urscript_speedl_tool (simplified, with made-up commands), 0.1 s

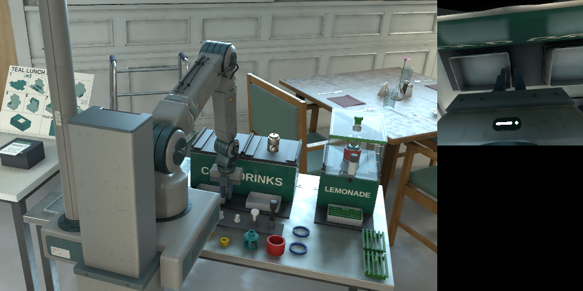R 56 888 1486, 4 98 18, 97 1 -25, 15. Base. Camera 1620, 1 42 91, 100 -3 0

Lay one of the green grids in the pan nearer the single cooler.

speedl(in_tool([0.010, 0.000, -0.049, 0.00, 0.00, 0.00]), a=5)
rq_move(220)
set_base([0.000, 0.000, 0.00])
